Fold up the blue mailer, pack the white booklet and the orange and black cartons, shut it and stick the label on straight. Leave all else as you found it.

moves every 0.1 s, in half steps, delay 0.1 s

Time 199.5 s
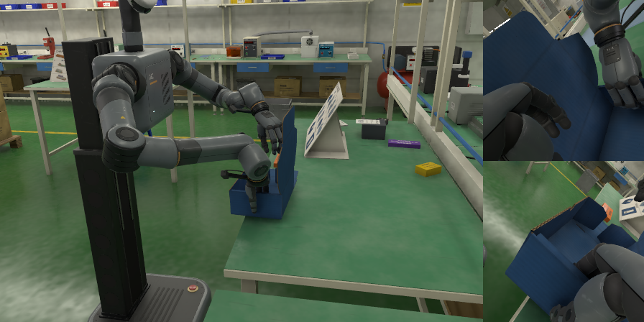C520 R510646539501600500513500599004t518538623i525560625m506558625r486559620e433574478 L527613584511598482452521585044t516483624i526423625m506423625r485423621e477587694

L527500592507538504500
L527502592504536505500
L522504592503536504500
L509512592496534503500
L490526594487530503500
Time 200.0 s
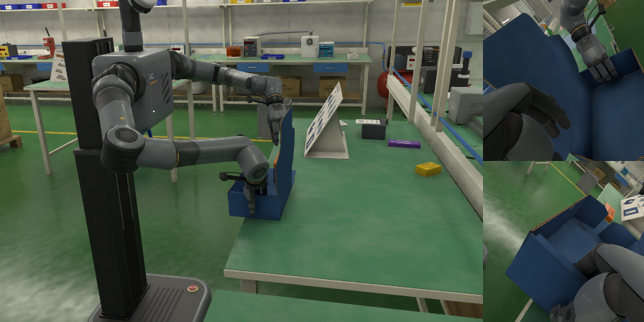C520 R509647539500600500512500599004t518538623i525560625m506558625r486559620e432575478 L533614609503599483484517597044t516483624i526423625m506423625r485423621e473566709

L473538596479526502500
L462544595473526504500
L460546596471524503500
L460548596470524502500
Rt501519492m500496498r500499500 L458550595470524505500
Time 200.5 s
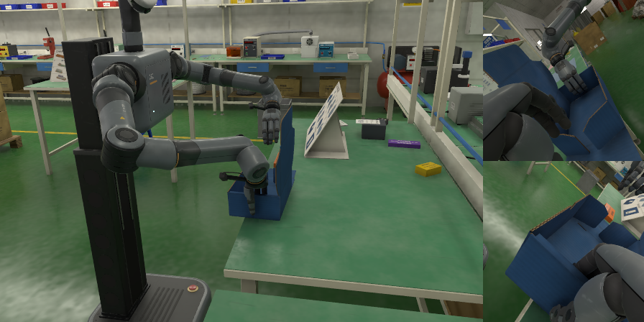C520 R509647539500600500512500599004t518538623i525560625m506558625r486559620e432575478 L524624637495591459509542590044t516483624i526423625m506423625r485423621e456569717

L458550595470524505500
L467540573476518503500
L482524536
L494510508498504504500
hold
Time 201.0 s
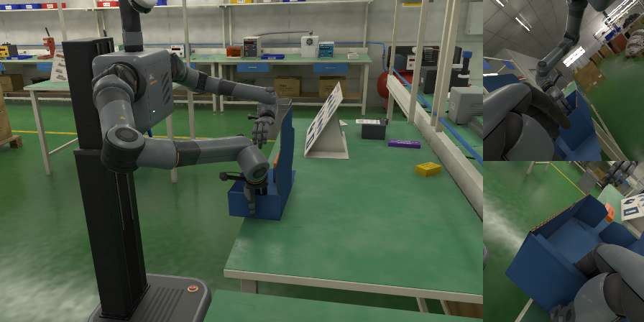C520 R509647539500600500512500599004t518539623i525560625m506558625r486558620e432575478 L517631651488582445519557580044t516483624i526423625m506423625r485423621e451576717

L498504499
R500498500499498502500
R497492501499496502500
R497490501500494500500
R494494499500490500500
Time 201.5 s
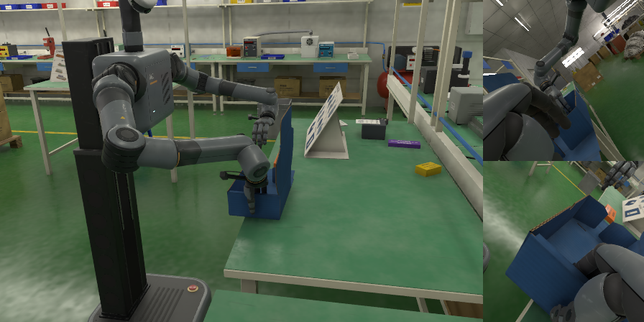C520 R509646539500600500510500599004t517539623i525560625m506558625r486558620e432575478 L517631651487583445519556580044t516483624i526423625m506423625r485423621e452576716

R493502501500490500500
R497510501
R500512500
R500506500
hold
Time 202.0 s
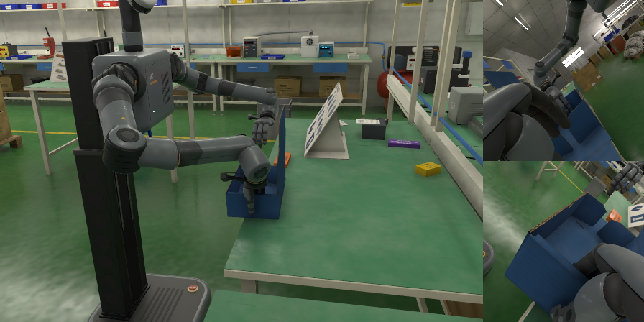C520 R508647539500600500506500600004t517539623i525560625m506559625r486558620e433575479 L517631651487583445519556580044t516483624i526423625m506423625r485423621e452576716

hold
Rt501514495i500491497m500496499r500499500 L491534509490498502500e496516494
Rt500505498i500497499m500499499 L483568520481494506500e493540483
Rt500499500i500501500m500501500r500501500 L478584525477494506500e493556474
Rt500499500i500501500r500502500 L479578523478496504500
Rt500499500i500502500m500502500r500503500 L486548511487498504500
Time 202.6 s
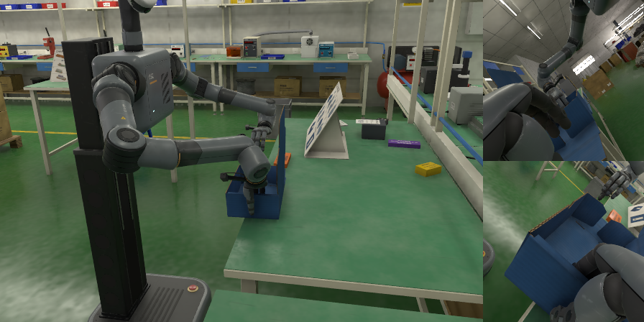C520 R508647539500600500506500600007t517537623i525561625m506559625r486558620e433575479 L513645655486574434515568572044t516483624i526423625m506423625r485423621e450586711

Rt500498500i500502500m500503500r500503500 L495516502
R498494499t500494500i501506500m500506500r499506500
R498482499t500487500i501512500m500510500r499509500
R500450500t500483500i501514499m500512499r499513501
R501422503t500482500i501515499m500515499r499516501
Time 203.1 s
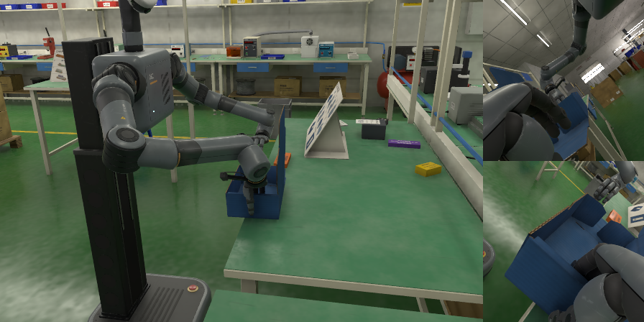C520 R508646539500600500506500600020t517531623i525568625m506566625r486565620e433575478 L511648656485571431513570570044t516483624i526423625m506423625r485423621e451588710

R502412514503500499500i501508500m500511500e502460487
R502418530504502500500
R506440559512502499500
R509466588518504500500
R511482602521504499500
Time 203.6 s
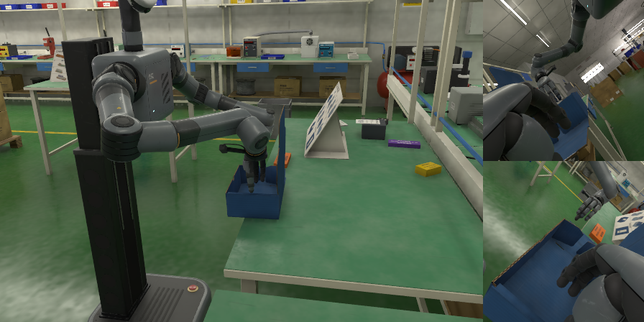C520 R509625549501600506507494600052t517513623i527581625m506581625r484581621e435569478 L511648656485571431513570570044t516483624i526423625m506423625r485423621e451588710

R511486605521504498500
R512494607521506498500
R512502607521506498500e535538533
R513510606521504498500
R513516606521504498500
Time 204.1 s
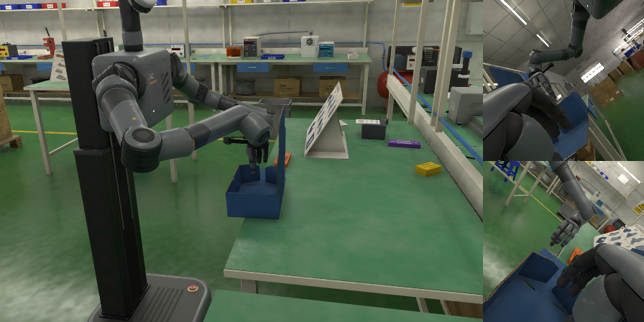C520 R513623578503597525511475596052t517513623i527581625m506581625r484581621e445580486 L511648656485571431513570570044t516483624i526423625m506423625r485423621e451588710

R515518607522506496500
R512518599520506497500
R507512560513504497500
R503504520
hold
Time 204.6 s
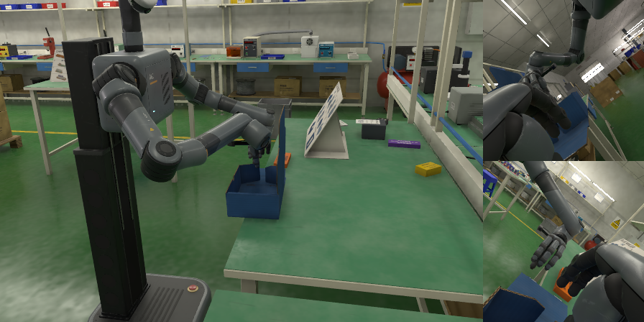C520 R516626601505592539514460591052t517513623i527581625m506581625r484581621e450589497 L511648656485571431513570570044t516483624i526423625m506423625r485423621e451588710

hold
hold
hold
R507510522 L501522480498498499500
R511518539501502498500 L502542461
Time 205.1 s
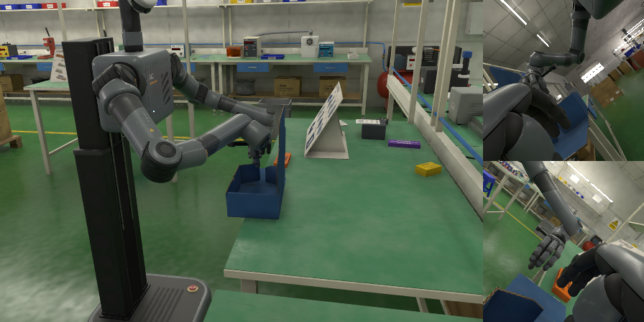C520 R516627602506592540514460590052t517513623i527581625m506581625r484581621e451590498 L512649655486571431513570570044t516483624i526423625m506423625r485423621e451589709

R509512531 L501538454498500499500
R505504512 L497520453
R500500500 L493506452
L491500455e496502498
L496498473
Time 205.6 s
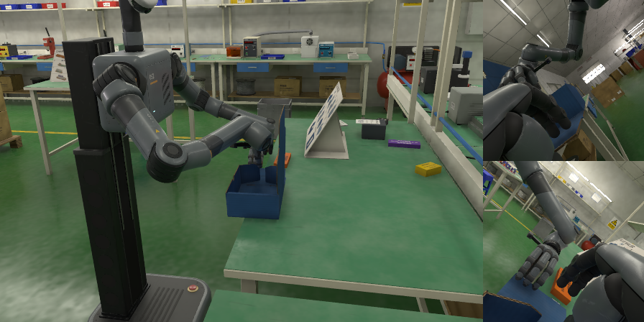C520 R518629607507591540515459590052t517513623i527581625m506581625r484581621e453591501 L511656644486570430513571569044t516483624i526423625m506423625r485423621e451594706

L499500493
hold
hold
R498510499 Lt500496500i500503500m500503500r500502500
R498522499 Lt500494500i500505500m500505500r500505500
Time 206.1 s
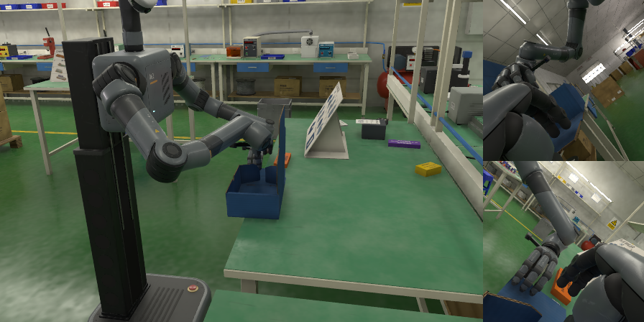C520 R518629607507591540515459590052t517513623i527581625m506581625r484581621e452591501 L510655640486570430513571569043t516483624i526423625m506423625r485423621e451594706

R500526500 Lm500505500
R500526500 Lt500495500i500505500m500505500r500505500
R500526500 L500496500501500498500t500496500i500505500m500505500r500504500
R500526500502500501500 L498494499503500499500t500496500i500505500m500505500r500504500
R499526497 L498494499t500496500i500505500m500505500r500504500
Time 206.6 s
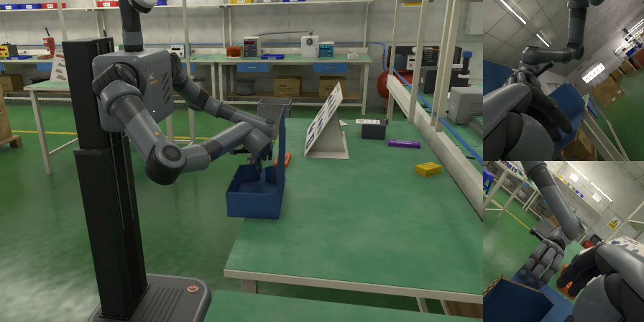C520 R518636607507591540515459590052t517513623i527581625m506581625r484581621e451594503 L510655640487571431514571569028t517476624i526431625m506431625r485430621e451593706

R498524499 L501494498503500499500t500496500i500505500m500505500r500504500
R500524500 L501494498t500496500i500505500m500505500r500504500
R500526500 L498494499503500499500t500496500i500505500m500505500r500504500
R499526497 L498494499t500495500i500505500m500505500r500504500
R497522492 L498492499503500499500t500501500i499505500m500500499r500504500
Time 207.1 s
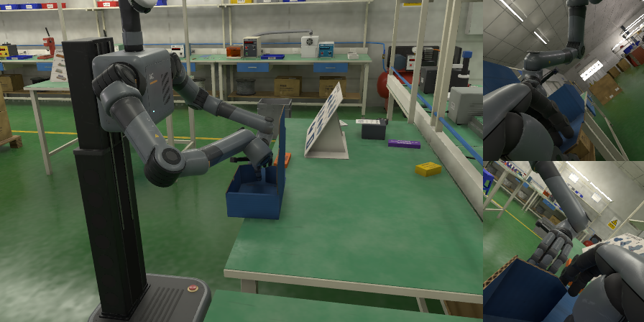C520 R518643607506591541515459590052t517513623i527581625m506581625r484581621e450596504 L510653640487573432514569571017t517471624i525438625m506438625r486436621e450592707

R497514483 L500494500t500499500i500502500m500502500r500505500
R496506473 L500494500503500499500t501488497i500506498m500504499r501508500
R494504468 Lt503477492i499510495m500507497
R495502466 Lt503471489i499515494m500509496
R496502469e490490479 Lt503477490i499514494m500510495r500504498
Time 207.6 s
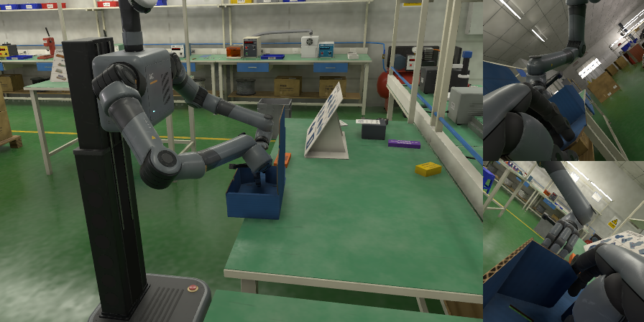C520 R517646602507591541515459590052t517513623i527581625m506581625r484581621e447596502 L510652640487574433515568572008t517465623i525442624m506440625r487444621e450591708

R496504469 Lt502482493i499514494m500511495r500506498
R498504470 Li499515494
R498506474499500502500
R498506477
R497508480r500500499
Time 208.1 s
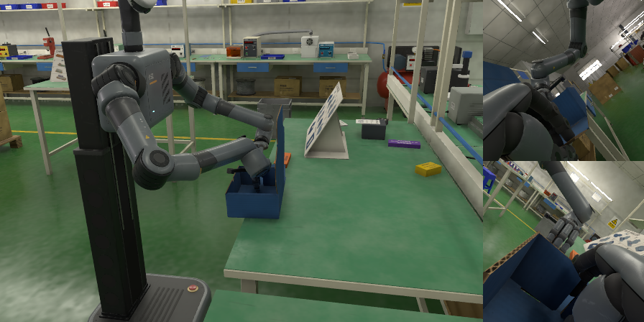C520 R515647594507591541515459590052t517513623i527581625m506581625r484581621e444595497 L510651640488573432515569571003t517461621i524442624m506440624r487443621e450591708

R497512487
R499516493t499496501
R500514496
Rt499492501 Lt502483493i499514494r501507497
Rt499490501
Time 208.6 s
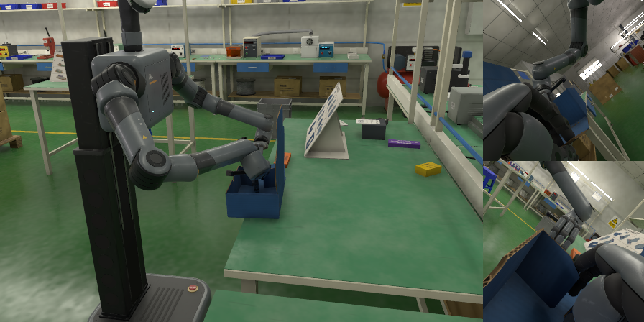C520 R515647591506591540515459590046t517519623i527581625m506581625r484582620e443594496 L510651640488573432515569571003t517461621i524443624m506440624r487444621e450591708

Rt499488501
Rt499487501r500499501 L499502497506500501500
Rt499486501 L499470488521500499500
R499514497t498485500 L496436478533500497500e494428546
Rt498485500 L493422465539500495500e502412548
Rt498484500 L491424457539500495500
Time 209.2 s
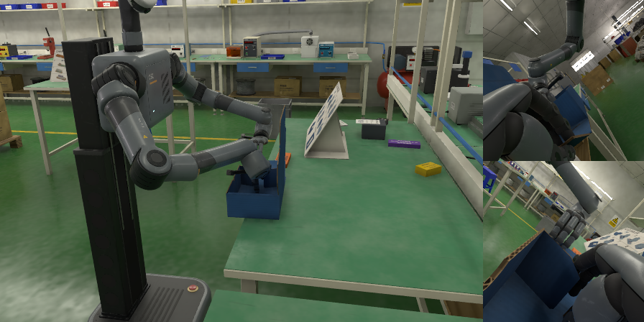C520 R515647591506591540515459590047t518518624i527581625m506581625r484581621e443594496 L510643637489582444517557581000t517461621i524445623m506444623r487447620e449579716

Rt498483500i500499500 L488430449537500494500t502482493i499512495m500506498
Rt498482499 L489440447535500493500
Rt498482499 L490452445535500493500t503481493
R500516496t498481499 L492460446537500494500i499512495
Rr500500499 L492466444537500494500t503481493m500505498
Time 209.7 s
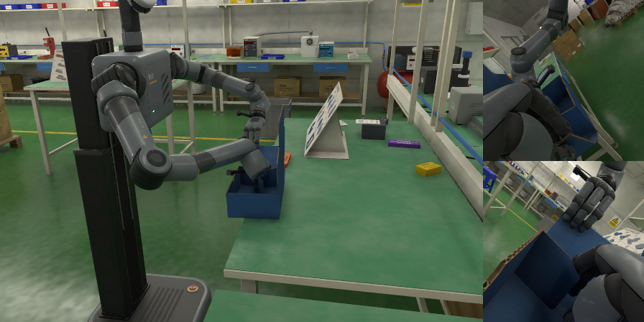C520 R515647591506591540515459590049t517516623i527581625m506581625r484581621e443594496 L508628627495596473519528594000t516461621i524446623m506446623r487448620e455565719

Rt497481499 L492472442535498493500i499513495
Rt499493501i500498500m500499500r500499500 L492478442535498493500
Rt500502500i500496499m500497499 L493484440537500494500
Rt500508499i499493499m500496499 L493490438537500494500
Rt500509499i499493499m500496499r500498500 L494494436537498494500
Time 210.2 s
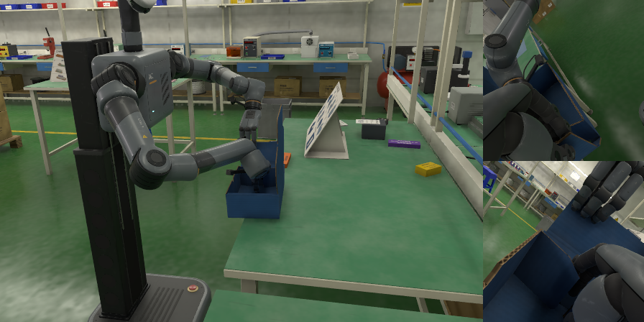C520 R515647591506592540515460590046t517517623i526579625m506580625r484581621e443594496 L505620614501600506520493598000t516461622i524446624m506446623r487448620e470565712

Rt500502500i500497500m500499500 L494498436536498491500
Rt500501500i500496500m500496500r500499500 L494502441533500492500
Rt499498501r500499500 L496504464522500496500
R501508503t499497501i500498501
Rm500498501
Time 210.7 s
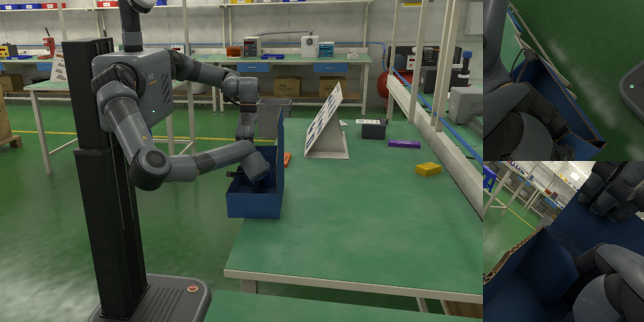C520 R515648590506591540515459590032t518525622i526572624m506574624r484580621e443594496 L503619600508593536518463591000t516460622i524446624m506446623r487447620e489571692

R500508504m500498501 L501504503
Ri500499500
Rm500498500 L504504502497500501500t502485494i499511495
Ri500499500 L508506524487500504500t501494498i500504498m500502499r500501499
L513510554472502506500t500501500i500499500m500499500r500499500
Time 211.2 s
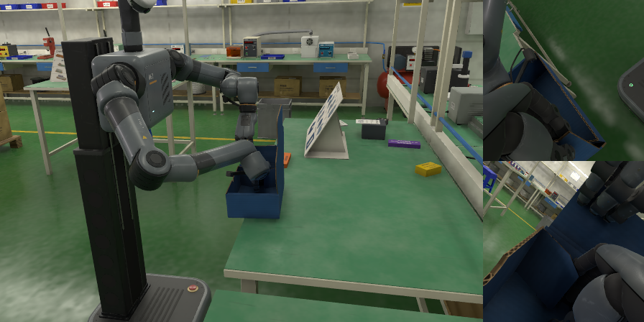C520 R515648590506591540515459590032t517524623i526571625m506572625r485579621e443594496 L503619600508593535518464592000t516460622i524446624m506446623r487447620e488571692

R501508503 L515514571464502509500t500501500
L515516571464502509500t500501499i500497500m500497500r500497500
L515514564464500509500t500501499i500497500m500497500r500497500
L515514559464500509500t500504500i501493500m500493500r499493501
L513512558465500507500t501513501i501488501m500488501r499491501e442464538
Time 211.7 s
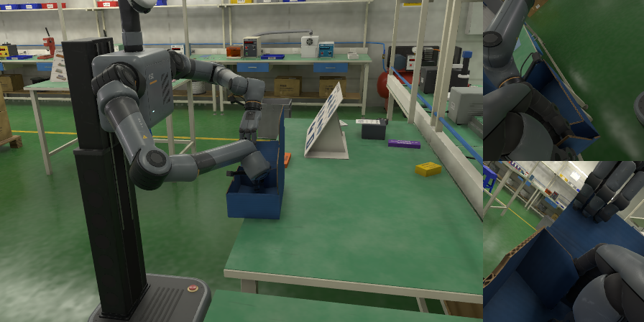C520 R515648591506591540515460590031t518523623i526571625m506571625r485579621e443594496 L506622615501600505520495598004t516464622i524443623m506444623r487445619e469564712

L512508560468500506500t501518502i502484501m500484501r499487501
R499506502t499497501 L514486561475500505500t500520501i502482501m500483501r499484501
R500502504 L518464561482500504500m500486501
R501486512 L530466569480500503500t500507500i501493500r499489500
R503464520 L544482581475500505500t500502500r499493500
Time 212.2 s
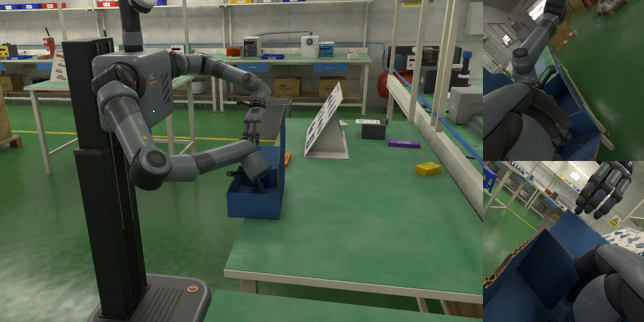C520 R515648591506591540515460590032t517523623i526571625m506571625r485579621e443594496 L509619630496598478519522596047t516486623i526422625m506423624r485426621e456555720

R505436521i500502500m500502500r501494500 L552512578471502508500i500499500
R503420513t500494500i501508500m500508500r500499500 L553542568470502507500
R499428488493500501500t500492500i501510500m500510500r500503500 L548574547470500507500e522592471
R494446459485500503500 L540594527470500507500e531596457
R491476430476500503500t500496500 L525604508472500506500e533592449
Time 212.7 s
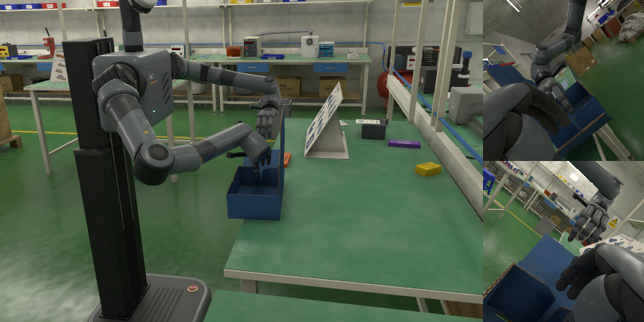C520 R515631592506593536515463592047t517515624i526579625m506579625r485579621e445586491 L523627649490586450517551584052t516488623i527420625m506419625r484419621e457574715

R487504410468498506500i500501500 L512604499479500505500
R487516403463498506500 L504570497490500502500
R487522408465500507500e489454469 L499526497
R489544429473500504500
R495566453483500503500 L498500499
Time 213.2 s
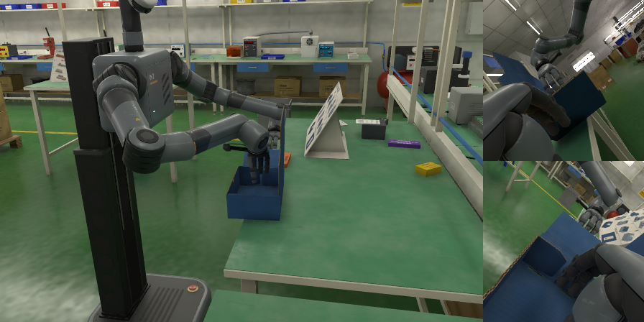C520 R512633567501600508516492598052t517513624i527581625m506581625r484581621e442575483 L525645648488578439516562577052t516488623i527420625m506419625r484419621e461585708

R497576476490500502500
R499570493
R499550502
R499528502
R500514500500500500500
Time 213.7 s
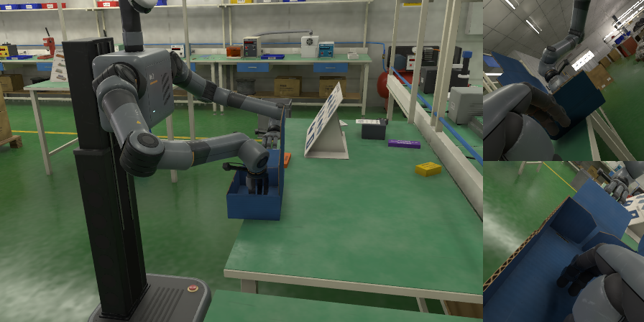C520 R511650563500600502516498599052t517513624i527581625m506581625r484581621e441580485 L525645648488579439515562577052t516488623i527420625m506419625r484419621e461585708

R498514499
hold
R499514497
hold
hold
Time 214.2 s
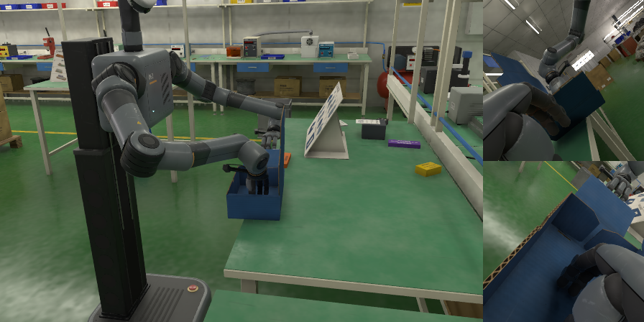C520 R511650563500600501516499599053t517512624i527581625m506581625r484581621e442581485 L525645648488579439516562577052t516488623i527420625m506419625r484419621e461585708

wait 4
L497506471
L492508446499498502500
Rt499501500 L491494444495496502500
L493478452493498501500
R498514499t499501500 L492466453493500501500e495494506
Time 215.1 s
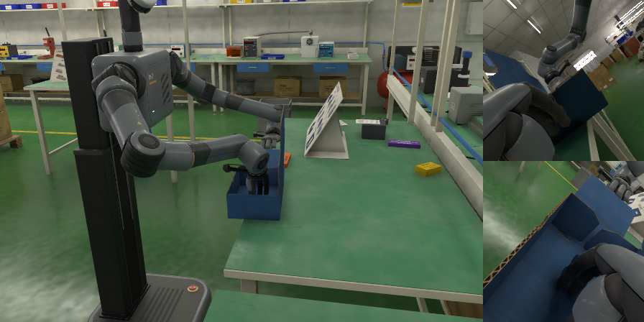C520 R511650563500600501516499599053t517512624i527581625m506581625r484581621e442581485 L523645640488578438514563576052t516488623i527420625m506419625r484419621e460587707

Rm500499500 L493460452493500501500e499492506
L496458451493500501500e498494504
Rt499502500i500500499 L495458448495500502500e499498502
L494462445495500502500e502498501
L494466445495500502500
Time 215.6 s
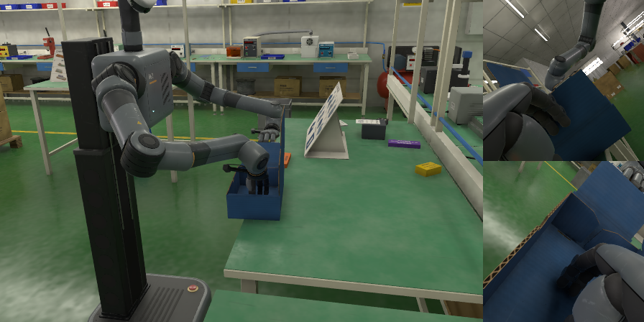C520 R511651563500600501516499599053t517512623i527581625m506581625r484581621e442581486 L521634626488574434514568572052t516488623i527420625m506419625r484419621e459586708

Ri500500501 L493474443495500502500
Rt499503500i500500501 L493482438
L493488438497500501500
Rm500501500 L494494441m500499499
L494504450e512510486
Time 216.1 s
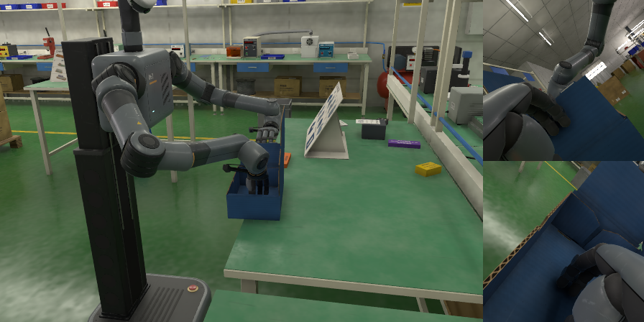C520 R511651563500600501516499599053t517512623i527581625m506581625r484581621e442581485 L519627610487571431513570570052t516488623i527420625m506419625r484419621e461588706

L496510460498498499500e509508487
L499514468496500500500
Rt499504501 L498516472i500497500m500500501
L498516474497500501500
L498516477497498501500
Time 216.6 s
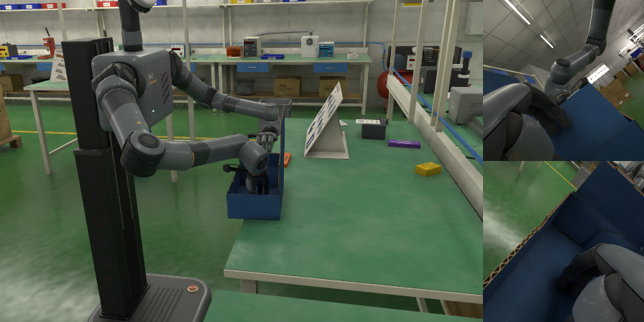C520 R511650563500600501516499599053t517512623i527581625m506581624r484581621e442581486 L517629600487569429513572568051t516488623i526421625m506419624r484419621e463591701

Rt499504500 L498512486497500501500
Li500501500
Lm500498501
Lm500498501
Lt500497500i500503500m500502500r500503500
L503506499502500501500t500491500i499508500m500508500r501508500
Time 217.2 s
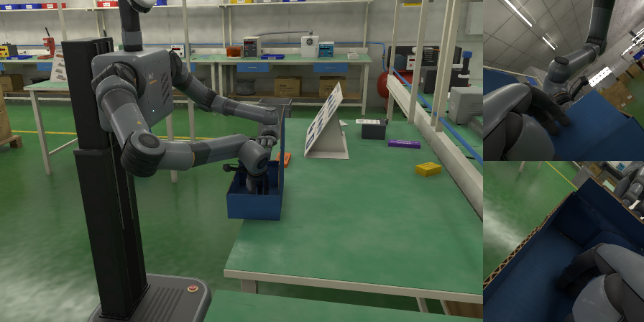C520 R511650563500600500516500599052t517512624i527581625m506581624r484581621e442581486 L517631597487568428512574567052t516488623i527419625m506420625r484419621e463593699

Rt499504499 L504508500504500500500t500488500i499512500m500512500r501512500
L506510501t501496500i500501500m500501500r500504500
L506508501504500500500t501497500i500498500
L507510499t500493499i500502499m500502499r500499500
L507510499t500493499r500504500
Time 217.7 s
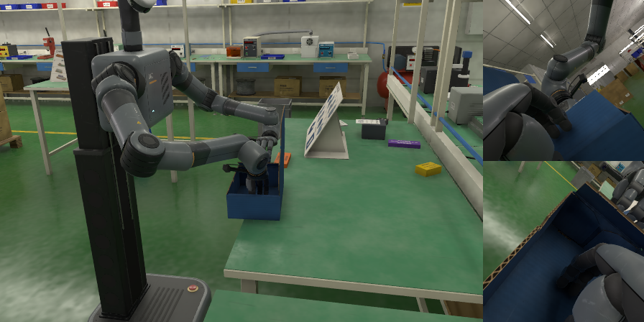C520 R511651563500600501516499599053t517512623i527581625m506581624r484581621e442581486 L517632598487569429513572568040t517481623i526425625m506423624r485427621e464593700

L506510501504500500500
L506510501
L507510499504500500500m500503500r500502500
L505510498507498499500
L506512496517498497500t499498500m500503500
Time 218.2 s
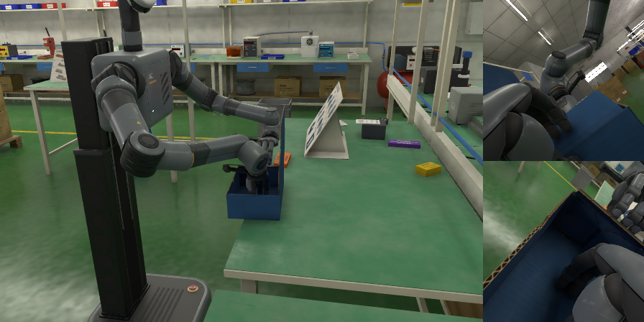C520 R511651563500600501516499599053t517512623i527581625m506582624r484581621e442581486 L518633598487571431513570570031t518475623i526428624m506425624r485431621e464593699

Rt500504500i500500499 L504514493527500496500i500503500m500504499r500501500
Rt500505501 L502514492534500495500t500498500r500502499e531458514
L503514490537500494500e534452513
Ri500500501m500499500 L501514489539500495500t500498500i500503500m500502500e538454506
Ri500500501 L501514489539498493500t500498500m500502500e536456500
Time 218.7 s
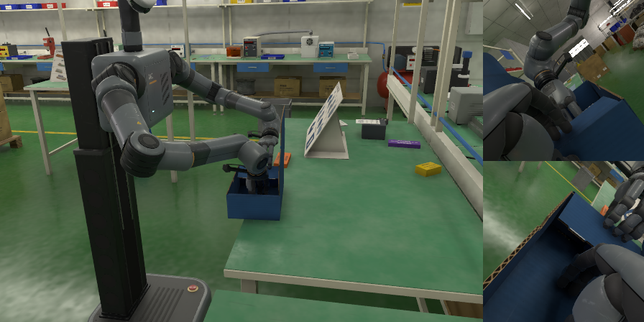C520 R511650563500600500516500599052t517512624i527581624m506582624r484581621e442581485 L518637598491588453516548586027t517473623i526430624m506429624r486433620e472582702

L501516489539498493500t500497500e537460494
L500520491539500493500
L500526491537500494500
L502530492536500496500r500499500
L501532494530500495500
